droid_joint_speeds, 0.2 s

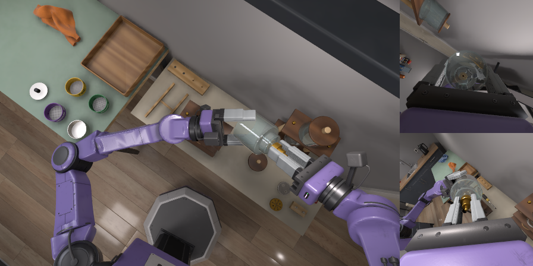R joints 151 41 46 99 6 -47 165, 539 -58 1279, 30 81 -51, 78 -51 -36, 23. L joints 62 47 123 108 149 13 44, 568 15 1232, 41 -88 23, 38 40 84, 83. Torso joints 767. Base. Camera 428 89 1794, 13 6 -99, 45 -89 0

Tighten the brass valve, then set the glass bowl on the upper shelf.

[0.66, -0.74, -1.06, 0.00, 1.73, -0.14, 0.26, 1.00, -0.01, -0.01, 0.00, -0.01, 0.00, 0.00, -0.01, 0.22, 0.004, 0.000, 0.000, 0.00]
